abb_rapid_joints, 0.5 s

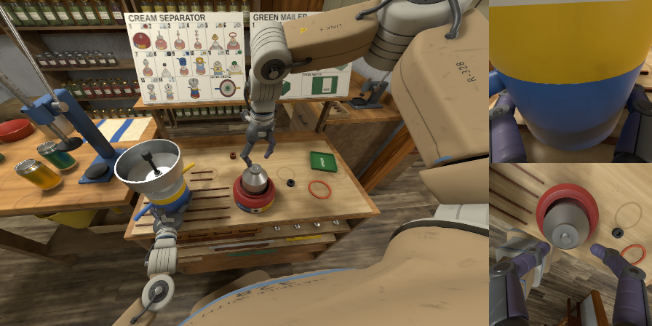R joints 119 24 -117 97 -72 24 -120, 413 -226 225, 0 -1 -100, 18 -98 1, 53, tips 0 -35 146, 0 34 147. L joints 12 7 -58 77 43 -11 109, 506 90 52, 97 -16 -18, -16 -99 0, 126, tips 0 73 146, 0 -72 146. Torso joints 537. Base. Head -24 47. Camera 91 -32 607, 62 -28 -73, -41 -91 0
T_ROB_R: MoveAbsJ [119.2,23.9,-117.2,97.1,-72.3,23.5,-119.6], vmax, fine, tool0;
T_ROB_R: g_MoveTo 52.7;
T_ROB_R: Set_thumb [0.0,-34.9,145.8];
T_ROB_R: Set_index [0.0,34.4,146.7];
T_ROB_L: MoveAbsJ [11.7,6.9,-58.3,77.1,43.5,-10.7,108.8], vmax, fine, tool0;
T_ROB_L: g_MoveTo 126.1;
T_ROB_L: Set_thumb [0.0,73.3,145.5];
T_ROB_L: Set_index [0.0,-71.8,146.5];
Set_torso [537.4];
Set_base [0.0,0.0,0.0];
Set_head [-24.0,46.9];

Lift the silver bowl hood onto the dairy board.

T_ROB_R: MoveAbsJ [118.5,22.9,-116.8,96.6,-72.0,23.3,-118.7], vmax, fine, tool0;
T_ROB_R: g_MoveTo 53.4;
T_ROB_R: Set_thumb [0.0,-35.4,145.8];
T_ROB_R: Set_index [0.0,34.3,146.8];
T_ROB_L: MoveAbsJ [11.7,6.9,-58.3,76.8,43.6,-10.5,108.8], vmax, fine, tool0;
T_ROB_L: g_MoveTo 113.5;
T_ROB_L: Set_thumb [0.0,26.3,150.4];
T_ROB_L: Set_index [0.0,-2.7,144.5];
Set_base [0.2,0.1,0.0];
